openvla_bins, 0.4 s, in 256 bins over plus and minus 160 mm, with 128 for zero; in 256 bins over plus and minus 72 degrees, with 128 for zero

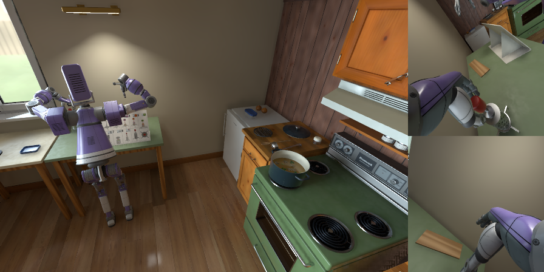R -757 -402 1848, -9 75 66, -40 -63 66, 96, tips 15 -12 123, 21 106 124, 4 106 125, -13 107 122. L -1325 -257 1923, -3 85 53, -92 19 -35, 42, tips 15 -18 124, 24 -75 125, 6 -75 125, -10 -40 66. Base. Camera 1039, 2 -85 -53

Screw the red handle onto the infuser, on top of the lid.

128 128 128 128 128 128 255 128 128 128 128 128 128 128 128 128 128 128 128 128 128 126 129 65 88 112 128 128 128 128 128 128 128 128 128 128 128 128 128 128 128
